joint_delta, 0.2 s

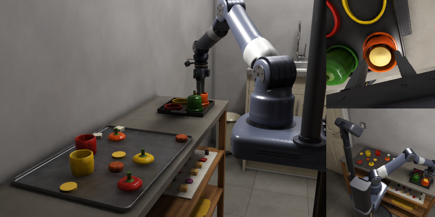R joints 50 60 55 0 65 -50, 443 -451 91, 0 1 -100, 1 -100 -1, 56. Torso joints 580. Base. Camera -5 1082 461, 38 -88 -28, -92 -39 -3

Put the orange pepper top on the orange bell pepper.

R500486502502511499500 B500500500
